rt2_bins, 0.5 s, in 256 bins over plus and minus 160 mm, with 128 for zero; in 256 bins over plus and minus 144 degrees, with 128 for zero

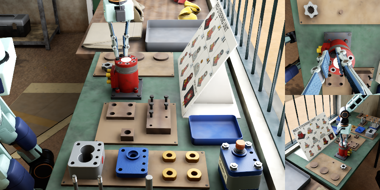R 472 84 969, 0 0 -100, 100 1 0, 19. Base. Camera 314 -1095 1527, 16 83 -53, 98 -21 -2

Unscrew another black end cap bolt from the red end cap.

0 133 125 128 128 128 71 220 128 128 128
